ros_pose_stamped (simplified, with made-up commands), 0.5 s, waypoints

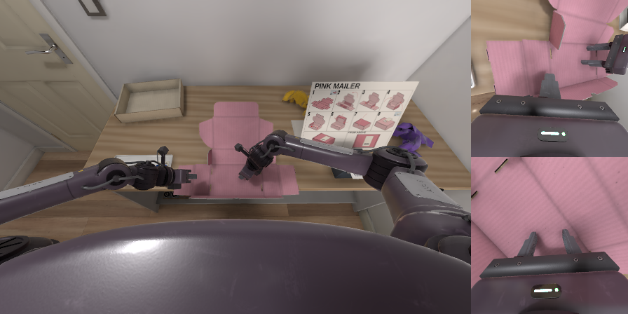R 437 -41 861, 15 24 -96, 84 -55 0, 52. L 380 172 938, 34 -46 -82, -18 -89 42, 0. Base. Head 0 60. Camera 118 1 1552, 50 0 -87, 0 -100 0
right_pose: {position: {x: 0.4372, y: -0.0415, z: 0.8606}, orientation: {x: -0.870, y: -0.471, z: -0.125, w: 0.067}}
right_gripper: {position: 0.0522}
left_pose: {position: {x: 0.3805, y: 0.1722, z: 0.9379}, orientation: {x: 0.953, y: -0.047, z: 0.192, w: 0.231}}
left_gripper: {position: 0.0000}
base: {forward: 0.0000, left: 0.0000, turn_left: 0.000}
head: {pan: 0.001, tilt: 1.047}

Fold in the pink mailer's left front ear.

right_pose: {position: {x: 0.4346, y: -0.0428, z: 0.8482}, orientation: {x: -0.869, y: -0.475, z: -0.122, w: 0.067}}
right_gripper: {position: 0.0523}
left_pose: {position: {x: 0.2883, y: 0.2194, z: 0.8974}, orientation: {x: 0.949, y: -0.048, z: 0.182, w: 0.253}}
left_gripper: {position: 0.0003}
base: {forward: -0.0001, left: -0.0001, turn_left: 0.000}
